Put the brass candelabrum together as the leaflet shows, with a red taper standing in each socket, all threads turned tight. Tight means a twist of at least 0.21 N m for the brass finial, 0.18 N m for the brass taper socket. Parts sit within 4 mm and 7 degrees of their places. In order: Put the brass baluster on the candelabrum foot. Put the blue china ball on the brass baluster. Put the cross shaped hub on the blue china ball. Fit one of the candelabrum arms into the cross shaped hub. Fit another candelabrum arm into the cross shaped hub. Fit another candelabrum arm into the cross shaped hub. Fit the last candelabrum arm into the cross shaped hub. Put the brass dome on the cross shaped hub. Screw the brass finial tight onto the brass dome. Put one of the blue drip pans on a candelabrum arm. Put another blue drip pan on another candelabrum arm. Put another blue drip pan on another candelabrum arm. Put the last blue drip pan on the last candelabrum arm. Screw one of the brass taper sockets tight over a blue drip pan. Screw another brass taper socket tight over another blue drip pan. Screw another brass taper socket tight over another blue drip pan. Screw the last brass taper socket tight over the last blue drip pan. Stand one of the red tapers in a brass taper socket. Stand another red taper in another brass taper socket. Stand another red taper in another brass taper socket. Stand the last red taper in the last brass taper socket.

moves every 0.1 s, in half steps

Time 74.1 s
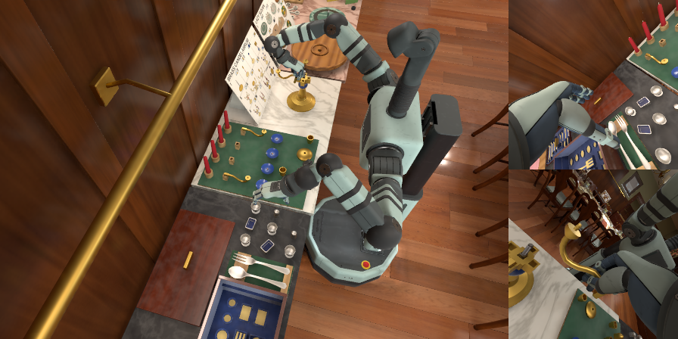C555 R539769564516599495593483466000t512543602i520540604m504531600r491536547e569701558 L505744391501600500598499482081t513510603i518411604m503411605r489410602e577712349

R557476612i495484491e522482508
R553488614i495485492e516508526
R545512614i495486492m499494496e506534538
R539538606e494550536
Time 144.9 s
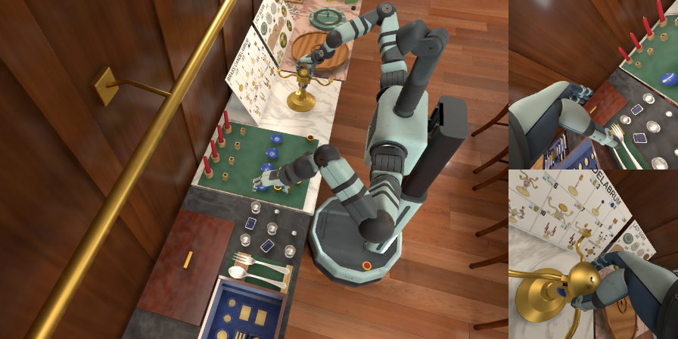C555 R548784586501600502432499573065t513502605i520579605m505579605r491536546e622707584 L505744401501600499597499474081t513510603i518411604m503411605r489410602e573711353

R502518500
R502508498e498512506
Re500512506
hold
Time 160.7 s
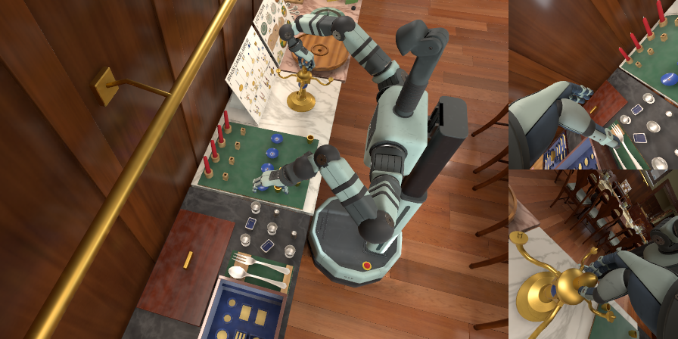C555 R548775586500600502592501460023t512521605i521557605m504556605r492536547e577703556 L505744401501600499597499474081t513510603i518411604m503411605r489410602e573711353

R502500500498608500500
R502500500498610502500
R504500500500608502500
R504500500500608500500
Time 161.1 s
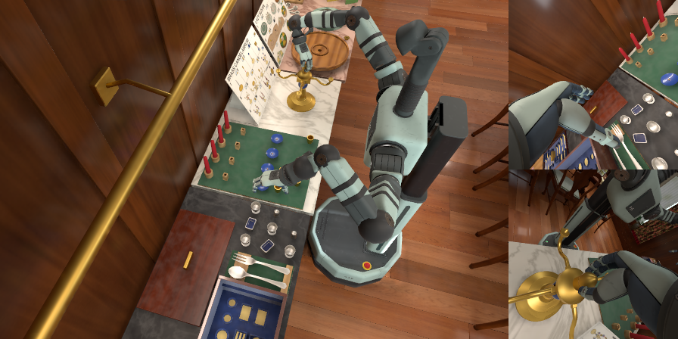C555 R548775586501600501533501406023t512521604i521556605m505556605r492536547e592703571 L505744401501600499597499474081t513510603i518411604m503411605r489410602e573711353

R504500500500608500500
R504500500500608500500
R504500500500606500500
R504500500500606500500e596482513
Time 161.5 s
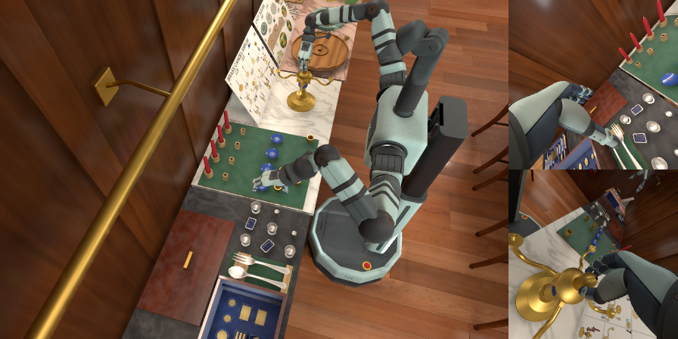C555 R548775586502600500454501411023t512522604i521557605m505557605r492536547e611698576 L505744401501600499597499474081t513510603i518411604m503411605r489410602e573711353

R504500498500608500500
R504500498500608500500
R502500498500606500500e540456466
R502500498500606500500e491428434
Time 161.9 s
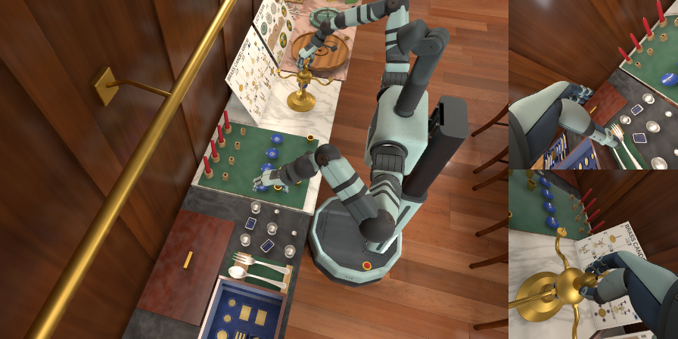C555 R548775586501600499404501473023t511522604i521556605m505557605r492536547e628692574 L505744401501600499597499474081t513510603i518411604m503411605r489410602e573711353

R502500498502608500500t505523492e461422416
R504500498502608500500e429426399
R504500498500608500500e401438385
R502500498500608500500
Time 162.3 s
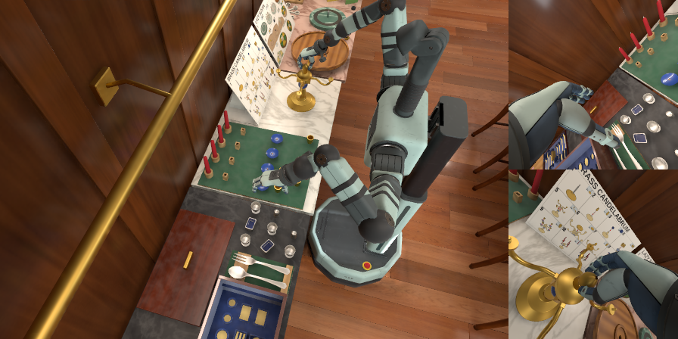C555 R548775586500600499415501552023t513522604i521557605m505557605r492536547e614676553 L505744401501600499597499474081t513510603i518411604m503411605r489410602e572711353

R502500498500608500500
R502500498500608500500
R502502498500608500500
R502500498500608498500
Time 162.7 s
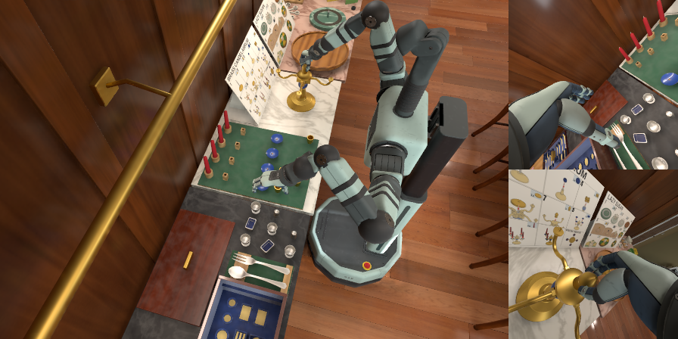C555 R548775586499600499479501598023t513522604i521557605m505557605r492536547e596675534 L505745401501600499597499474081t513510603i518411604m503411605r489410602e573711353

R502500498500608498500
R500500500502608500500
R502500500500608500500
R502500500500608500500
